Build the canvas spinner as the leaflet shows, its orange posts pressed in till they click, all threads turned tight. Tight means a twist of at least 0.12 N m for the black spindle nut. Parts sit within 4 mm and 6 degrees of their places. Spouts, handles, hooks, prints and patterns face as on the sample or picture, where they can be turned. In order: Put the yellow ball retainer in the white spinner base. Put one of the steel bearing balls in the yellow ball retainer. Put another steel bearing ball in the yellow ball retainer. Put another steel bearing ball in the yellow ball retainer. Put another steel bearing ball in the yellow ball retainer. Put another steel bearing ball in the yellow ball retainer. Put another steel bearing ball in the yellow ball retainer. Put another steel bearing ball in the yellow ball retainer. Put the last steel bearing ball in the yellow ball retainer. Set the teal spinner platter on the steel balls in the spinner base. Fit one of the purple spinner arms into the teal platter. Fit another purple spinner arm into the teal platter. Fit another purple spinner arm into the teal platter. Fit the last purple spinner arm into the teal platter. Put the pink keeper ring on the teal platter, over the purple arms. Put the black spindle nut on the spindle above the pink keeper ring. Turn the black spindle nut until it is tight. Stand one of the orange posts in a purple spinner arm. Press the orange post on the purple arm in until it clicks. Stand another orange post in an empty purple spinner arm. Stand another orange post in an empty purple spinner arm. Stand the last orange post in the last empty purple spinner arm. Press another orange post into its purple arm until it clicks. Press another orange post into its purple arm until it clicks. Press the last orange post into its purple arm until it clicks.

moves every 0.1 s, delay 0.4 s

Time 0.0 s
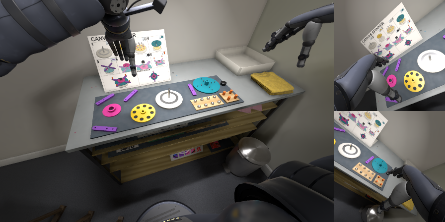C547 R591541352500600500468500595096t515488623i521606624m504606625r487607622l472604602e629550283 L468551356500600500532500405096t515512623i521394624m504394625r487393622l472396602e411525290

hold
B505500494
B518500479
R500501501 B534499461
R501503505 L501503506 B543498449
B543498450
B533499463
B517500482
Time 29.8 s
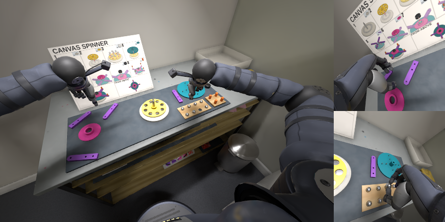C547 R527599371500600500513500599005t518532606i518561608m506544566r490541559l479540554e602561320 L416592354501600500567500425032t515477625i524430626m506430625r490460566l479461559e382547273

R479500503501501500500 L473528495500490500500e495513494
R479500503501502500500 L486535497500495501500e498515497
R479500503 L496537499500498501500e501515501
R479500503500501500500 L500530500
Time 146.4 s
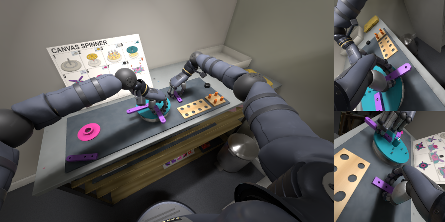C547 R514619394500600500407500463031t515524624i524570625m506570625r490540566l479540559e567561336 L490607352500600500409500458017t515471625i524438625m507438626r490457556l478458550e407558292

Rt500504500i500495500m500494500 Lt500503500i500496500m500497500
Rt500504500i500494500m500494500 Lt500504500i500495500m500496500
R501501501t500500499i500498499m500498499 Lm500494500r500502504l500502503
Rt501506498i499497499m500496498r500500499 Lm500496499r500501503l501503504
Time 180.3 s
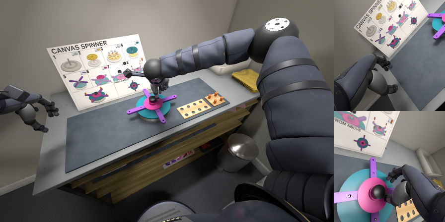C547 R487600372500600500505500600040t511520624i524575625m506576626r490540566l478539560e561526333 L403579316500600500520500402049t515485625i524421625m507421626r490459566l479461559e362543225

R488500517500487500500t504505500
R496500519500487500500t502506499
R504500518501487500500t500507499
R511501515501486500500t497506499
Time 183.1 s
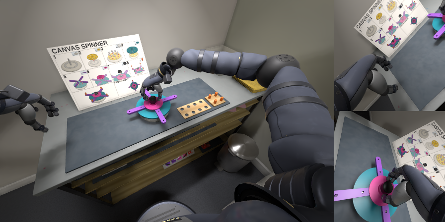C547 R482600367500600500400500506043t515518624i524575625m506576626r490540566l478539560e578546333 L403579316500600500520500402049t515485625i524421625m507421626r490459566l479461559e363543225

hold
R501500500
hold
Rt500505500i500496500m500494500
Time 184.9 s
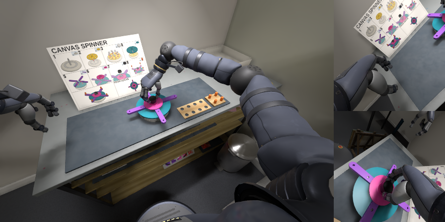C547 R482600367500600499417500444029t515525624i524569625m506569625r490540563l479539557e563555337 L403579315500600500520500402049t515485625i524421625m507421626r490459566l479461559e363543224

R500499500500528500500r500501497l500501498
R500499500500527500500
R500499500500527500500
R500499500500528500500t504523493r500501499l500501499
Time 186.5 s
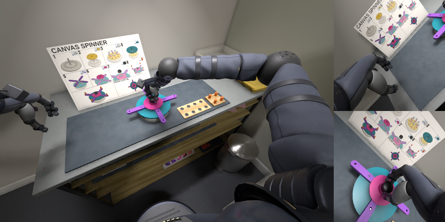C547 R482600367500600500442500582028t515524624i524568625m506567625r490543556l478542551e576544334 L403579316500600500520500402049t515485625i524421625m507421626r490459566l479461559e363543225

R499499500500528499500
R499498500500528499500e472496503
R499498501499528500500
R499498501499528500500
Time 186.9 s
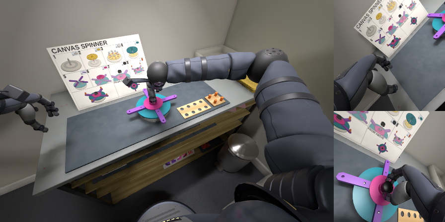C547 R482600367499600500480500598028t515524624i524568625m506567625r490543555l478542551e568543336 L403579316500600500520500402049t515485625i524421625m507421626r490459566l479461559e363543225

R499498501499528500500
R499499501500528500500
R499499500500528500500e474495499
R499498500499528500500t506524493e473485497
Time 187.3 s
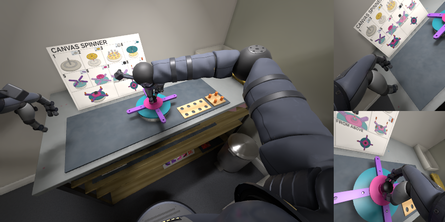C547 R482600367500600500521500598028t514524624i524568625m506567625r490543555l478542551e557541337 L403578315500600500520500402049t515485625i524421625m507421626r490459566l479461559e363543225

R499498501499528500500e474482495
R499498501499528500500e474484494
R499498501499528500500e475492495
R499498501500528500500e477493494
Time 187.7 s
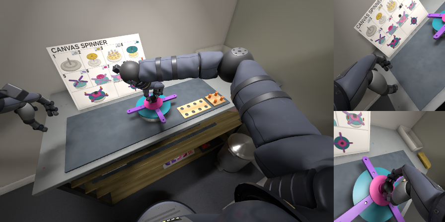C547 R482601367500600501563500578028t514524624i524568625m506567625r490543555l478542551e544541337 L403579316500600500520500402049t515485625i524421625m507421626r490459566l479461559e363543225

R499498501500528500500e477492493
R499498501499528501500e479495494
R500498502499528501500e481497494
R500498502500528501500e482498494
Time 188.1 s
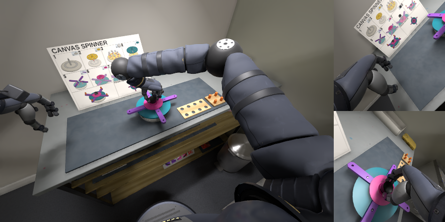C547 R482601367500600500589500546028t514524624i524568625m506567625r490543555l478542551e534536335 L403579316500600500520500402049t515485625i524421625m507421626r490459566l479461559e363543225

R499498502500528501500
R499498502500523501500t507524493
R500498501499512501500
hold
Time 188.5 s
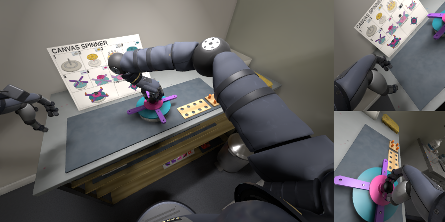C547 R482601367501600500599500512029t514524624i524568625m506567626r490543555l478542551e527535333 L403579316500600500520500402049t515485625i524421625m507421626r490459566l479461559e363543225

hold
R500500500500500500500
hold
hold
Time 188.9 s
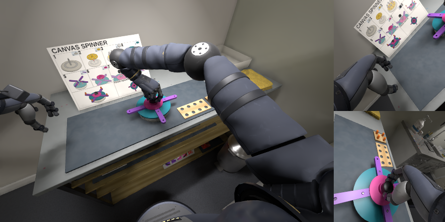C547 R482601367501600500598499481028t514525624i524568625m506568626r490543555l478542551e523537332 L403579315500600500520500402049t515485625i524421625m507421626r490459566l479461559e363543225

hold
R500500500500500500500t508523493i498489497
hold
hold
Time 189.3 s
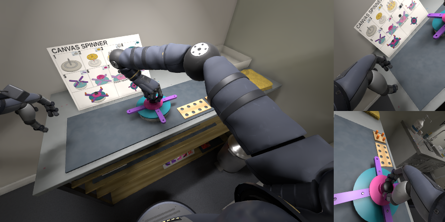C547 R482601367501600501598499481028t514525624i524568625m506568626r490543555l478542551e522538332 L403579316500600500520500402049t515485625i524421625m507421626r490459566l479461559e363543225

hold
Rt505518496i498492498m500491497
Rt502506499i499497499m500497499
Rt500499500i500501500m500501500
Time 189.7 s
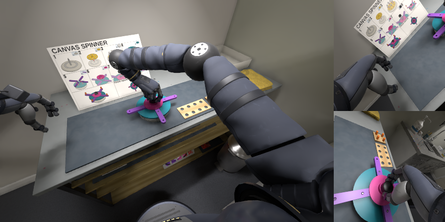C547 R482601366502600501598498482028t515525624i524568625m506567626r490543555l478542551e522537332 L403579316500600500520500402049t515485625i524421625m507421626r490459566l479461559e363543225

Rt500498500i500502500m500502500
Rt501497500i500503500m500503500
Rt501496500i500504500m500504500
Rt501495500i500505500m500507500r500498504l501498503
Rt500497500m500505500l501497504
Rr500498507l500499504
Rm500500499l500499503
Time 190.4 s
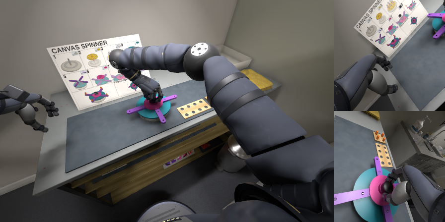C547 R482601367501600501598499481034t515522624i524571625m506570626r490543555l478542551e522537331 L403579316500600500520500402049t515485625i524421625m507421626r490459566l479461559e363543225

R500500500500499500500r500500503
R501498501499494501500r500500502l500500502
R501496502499485501500r500500502l501500502
R500497502499470501500r500500502
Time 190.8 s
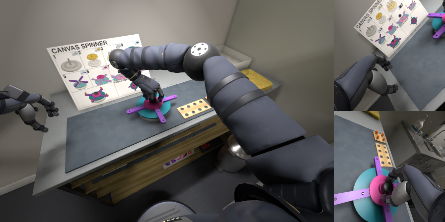C547 R482601367501600501598499481043t515518624i524575625m506576626r490541561l478540555e522537331 L403579315500600500520500402049t515485625i524421625m507421626r490459566l479461559e363543225

R500498501500457501500r500500502l501500502
R500499500500451500500e528478502
R500499500500450500500r500499501
R501500500500450500500l500500501
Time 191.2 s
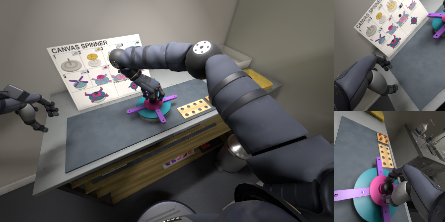C547 R482600367500600500600500492043t515518624i524575625m506576625r490541564l478540557e524536332 L403579315500600500520500402049t515485625i524421625m507421626r490459566l479461559e363543225

R501500499500450500500e539485501
R500500499500450500500
R500500499500449500500e544494499
R500500500500449500500
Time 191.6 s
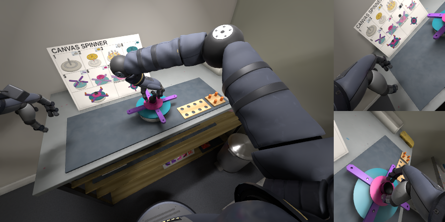C547 R482600368500600500576500565043t515518624i524575625m506576625r490540566l479539559e539527333 L403579316500600500520500402049t515485625i524421625m507421626r490459566l479461559e363543225

R501500500499450500500e546504497
R501500500499450500500
R501500500500451501500e537508495
R500501500500458501500e526504495
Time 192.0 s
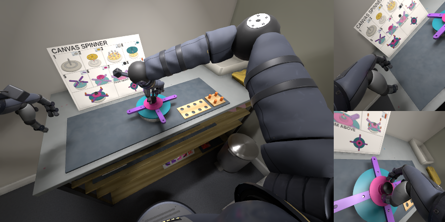C547 R482600367500600500519500598043t515518624i524575625m506576625r490540566l479539560e553524333 L403579316500600500520500402049t515485625i524421625m507421626r490459566l479461559e363543225

R500500501500464501500
R500500501499467501500
R500500501500468500500
R500500501500468500500e509533505
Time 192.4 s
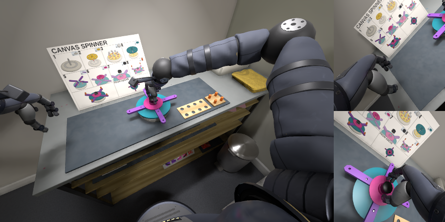C547 R482600367501600500446501584043t515518624i524575625m506576625r490540566l479539560e571526332 L403579315500600500520500402049t515485625i524421625m507421626r490459566l479461559e363543225

R500500501500467500500e505545507
R501501501500463500500e498551507
R501501500500458500500e486545508
R501501500500454500500
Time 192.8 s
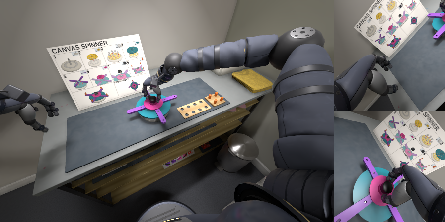C547 R481600367500600500409500542043t515518624i524575625m506576625r490540566l479539560e578535332 L403579315500600500520500402049t515485625i524421625m507421626r490459566l479461559e363543225

R499500500500451500500
R499499499500461500500
R499500499500481500500
R500499500501495500500
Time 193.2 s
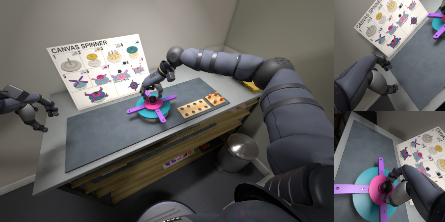C547 R482599367500600499401500486043t515518624i524575625m506576625r490540566l479539560e572552335 L403579315500600500520500402049t515485625i524421625m507421626r490459566l479461559e362543225

R501499500
hold
hold
Rt500504500i500496500m500497500
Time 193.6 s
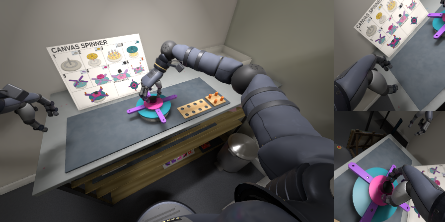C547 R482599367500600499417499445043t515518624i524575625m506576625r490540566l479539560e563555337 L403579315500600500520500402049t515485625i524421625m507421626r490459566l479461559e363543225

Rt500505500i500495500m500496500
Rt500505500i500495500m500496500
Rt500504500i500495500m500496500
Rt500504500i500499500m500496500
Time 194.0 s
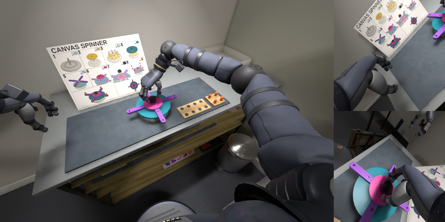C547 R482599367500600500417500444043t515518624i524575625m506576625r490540566l479539560e563554337 L403579315500600500520500402049t515485625i524421625m507421626r490459566l479461559e363543225

Rt500501500m500496500
Rt500504499i500497499m500499500
Rt501513497i499492498m500495498r500501498l500500498
R500500500500502500500t501519495i499489497m500493497r500500497
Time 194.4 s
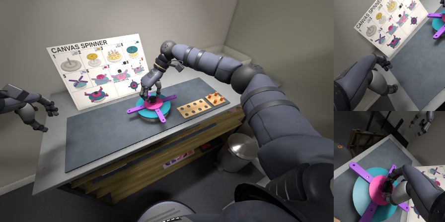C547 R482599367500600500417500444033t515523625i524571626m506570625r490540566l479539560e563554337 L403579316500600500520500402049t515485625i524421625m507421626r490459566l479461559e363543225

R500500500500511500500i499490498l501500497
R500500500500522500500i499490498m500493498r500500497
R501499500500527500500t503518495i498490498m499492498r500500497l501501498e525494495
R500499500500527500500t505521494i498489497m499491497l501500498
R500499501500527500500t506523493i498488497m499489496r500500497l500500498
R500499501500527501500t507524493i498487497m500488496l500500498
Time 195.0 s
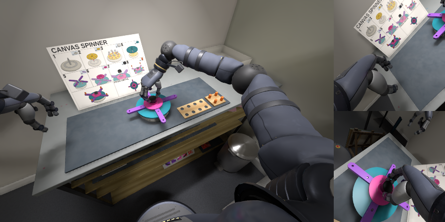C547 R482599367500600500413500450030t514525624i524569625m507569624r490540563l479539557e565554337 L403579315500600500520500402049t515485625i524421625m507421626r490459566l479461559e363543225

R499499501501521501500r500501497l500500498
R499498501501514500500t509524493l500501498e506491498
R500498502500510500500
R500500500500498500500t513525493r499501498l500501498
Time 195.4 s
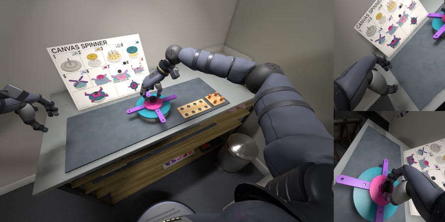C547 R482600367500600499401500488029t512525624i525569625m506569625r490540561l479540555e574552335 L403579316500600500520500402049t515485625i524421625m507421626r490459566l479461559e363543225

R500500500
Rt514525492l500501499
Rt514525492m499489496r500502499
hold
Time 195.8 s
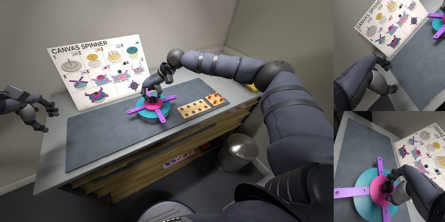C547 R482601367500600500401500511027t509525624i525566625m507568625r490541558l479541552e578550334 L403579316500600500520500402049t515485625i524421625m507421626r490459566l479461559e363543225

R499500500500502500500
R499500500500507500500t515525492i496489497
R500500500500511500500
R500500500500509500500t517525492
hold
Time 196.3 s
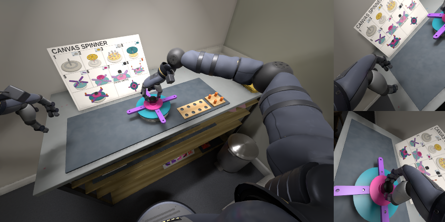C547 R482601367500600500400500505027t510526624i525567625m507568625r490543556l478542551e577551334 L403579315500600500520500402049t515485625i524421625m507421626r490459566l479461559e363543225

hold
Rt514520495i498491498m499492497
Rt505507499i499497499m499497499
Rt500499500i500501500m500501500
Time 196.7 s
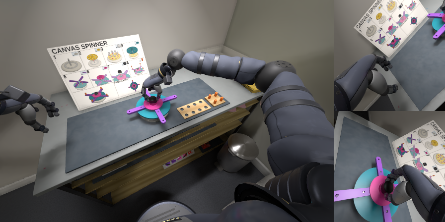C547 R482601367499600500401499515027t509526624i524567625m507568625r490543556l478542551e579550333 L403579316500600500520500402049t515485625i524421625m507421626r490459566l479461559e363543225

Rt500498500i500502500m500502500
Rt501497500i500503500m501503500
Rt501496500i500504500m500504500
Rt505493500i499507500m500505500r500498504l501498502
Rt505495500i499505500l501497503
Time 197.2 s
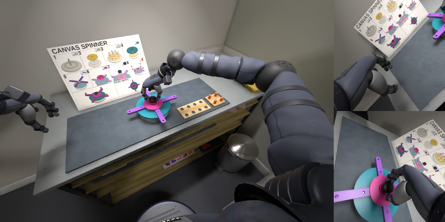C547 R482601367499600500401499516030t507524624i525568625m507570625r490543556l478542551e579550333 L403579316500600500520500402049t515485625i524421625m507421626r490459566l479461559e363543225

Rt505498500r500498507l501498505
Rr500500504l500499503
R500498500t502501500r500500504l500500502
R500492500l500500502
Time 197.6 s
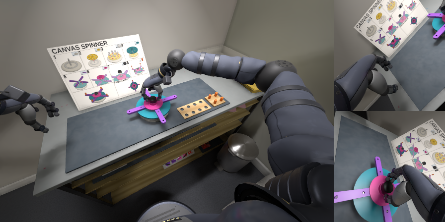C547 R482601367499600500401499517040t510519624i525574625m507574625r490542558l478541552e579550333 L403579316500600500520500402049t515485625i524421625m507421626r490459566l479461559e363543225

R500485500500501500500t501500501r500500502
R504480501500505500500r500500502
R511479502500510499500t501503500i500496500m499496500r500499502l500500502
R524485506500514499500t500505500i500495500m499490500
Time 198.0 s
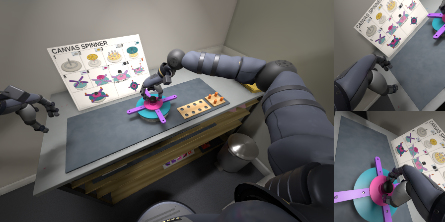C547 R482599367499600500401499517042t514518624i524575625m507576625r490541564l478539556e579549333 L403579315500600500520500402049t515485625i524421625m507421626r490459566l479461559e363543224

R536494510500516500500t500505500m500496500
R543499512500517500500t500504500i500495500m500496500e532497484
R545500513500518500500t500504500i500495500m500497500e530496483
R545499513500518500500t500504500e530497481
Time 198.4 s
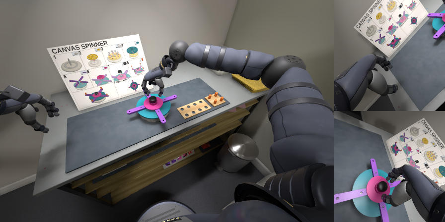C547 R487591368500600500405500530037t515520624i524572625m506572625r490540566l478539559e584545331 L403579316500600500520500402049t515485625i524421625m507421626r490459566l479461559e363543225

R544499512500518500500t500504500
R544499512500518500500t501506499i499497499m500498499r500500499
R544500512500517500500t500502500i500499500m501500500r500501500
R545500513500517499500t500506499i499497500m500497500r500500499
